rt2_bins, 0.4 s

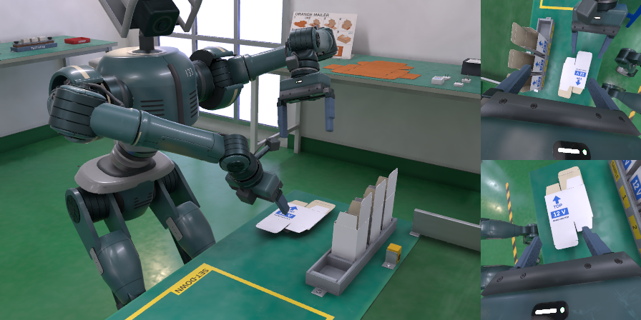R 439 20 81, -10 62 -77, 99 15 -1, 80. L 460 119 239, 35 -34 -87, -94 -16 -31, 110. Base. Camera 1119 -760 589, -65 66 -36, 71 70 1

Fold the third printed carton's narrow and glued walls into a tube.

0 127 131 114 128 128 128 70 126 129 115 122 130 133 0 128 128 128
